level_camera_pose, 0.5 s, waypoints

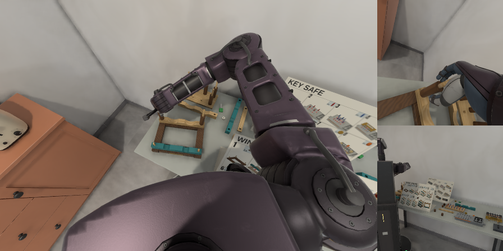R -144 516 344, 1 100 2, -53 -1 85, 38, tips 13 14 104, 20 65 105, 6 65 105, -8 34 56, -18 33 50. Base. Camera 644, 0 89 45, 100 0 0
R464629336501600502447499585038t500500500i500500500m500500500r500500500l500500500 B500500500

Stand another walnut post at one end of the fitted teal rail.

R468604339501600501440500580038m500501500
